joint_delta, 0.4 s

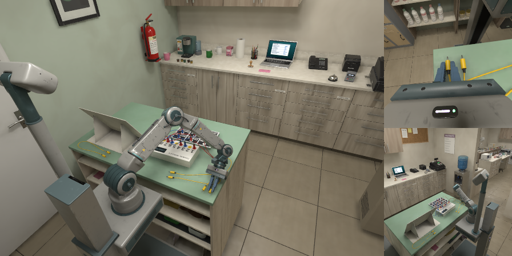R joints 9 63 -39 91 4 76 -43, 348 -314 15, -77 3 -64, 4 100 0, 12. Torso joints 570. Base. Camera -372 -651 996, 70 42 -58, 47 -88 -6

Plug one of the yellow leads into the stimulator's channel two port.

R477432484519497526513488 B500500500
